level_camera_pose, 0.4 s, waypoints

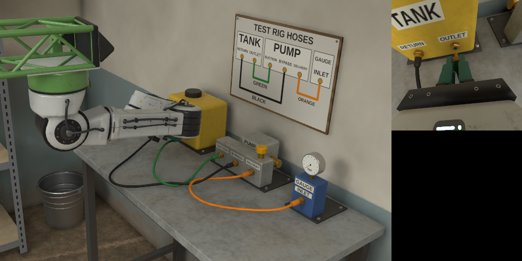R -47 725 1680, 69 51 51, 59 0 -81, 14. Base. Camera 789, 1 38 92, 100 -4 0
R488681670569551551559500419014 B500500500

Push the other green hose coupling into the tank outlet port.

R489681671570551551559500419000
